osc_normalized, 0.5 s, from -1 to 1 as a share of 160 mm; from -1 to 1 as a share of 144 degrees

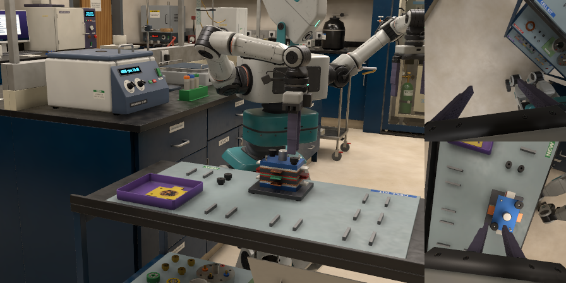R 537 -255 153, 1 0 -100, -74 68 0, 40. L 336 356 256, 0 0 -100, 0 -100 0, 128. Base. Camera 1742 -1033 521, -89 39 -24, 40 92 1

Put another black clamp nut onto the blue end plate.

[-0.488, -0.266, 0.042, -0.004, -0.001, 0.382, 0.38, 0.000, 0.000, 0.000, 0.000, 0.000, 0.000, -1.00, 0.000, 0.000, 0.000]
